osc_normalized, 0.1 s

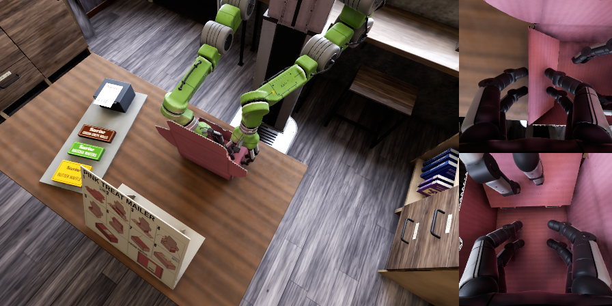R 539 -39 29, 1 65 -76, 100 -1 0, 39, tips 18 -28 147, 18 28 146, -18 28 146, -18 -28 147. L 528 59 69, 23 0 -97, -1 -100 -1, 26, tips 18 22 145, 18 -20 145, -18 -20 144, -18 28 146. Base. Camera 912 187 880, -42 -19 -89, -47 88 3

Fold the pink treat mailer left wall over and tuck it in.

[0.000, 0.000, 0.000, 0.000, 0.000, 0.000, 0.36, 0.000, 0.000, 0.000, 0.000, 0.000, 0.000, 0.000, 0.000, 0.000, 0.000, 0.000, 0.000, -0.007, 0.002, 0.006, -0.026, 0.029, 0.003, 0.62, 0.000, 0.000, 0.000, 0.000, 0.000, 0.000, 0.000, 0.000, 0.000, 0.000, 0.000, 0.000, 0.000, 0.000, 0.000]
